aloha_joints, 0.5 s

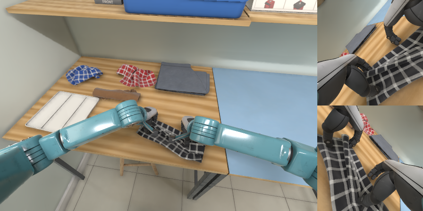R joints 62 26 -83 108 22 -80 75, 471 -53 796, -4 0 -100, 99 12 -4, 63, tips 14 4 124, 21 82 126, 4 82 125. L joints 45 30 -59 108 20 -76 48, 493 100 798, -3 1 -100, -97 23 3, 49, tips 15 -16 124, 21 -81 125, 4 -81 125. Torso joints 280. Base. Head 9 49. Camera 155 12 1332, 65 10 -75, 15 -99 0
[0.781, 0.522, -1.026, 1.882, 0.356, -1.327, 0.844, 0.51, 0.015, -0.016, 0.124, 0.021, -0.081, 0.125, 0.004, -0.081, 0.125, 1.079, 0.461, -1.455, 1.877, 0.390, -1.394, 1.317, 0.66, 0.014, 0.004, 0.124, 0.021, 0.082, 0.126, 0.004, 0.082, 0.125, 0.280, 0.000, 0.000, 0.000, 0.151, 0.851]

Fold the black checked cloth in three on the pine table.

[0.772, 0.529, -1.026, 1.892, 0.356, -1.333, 0.848, 0.64, 0.015, -0.010, 0.124, 0.021, -0.085, 0.125, 0.003, -0.090, 0.125, 1.069, 0.467, -1.459, 1.896, 0.380, -1.406, 1.325, 0.83, 0.014, -0.001, 0.124, 0.021, 0.095, 0.125, 0.004, 0.094, 0.125, 0.279, 0.000, 0.000, 0.000, 0.152, 0.851]
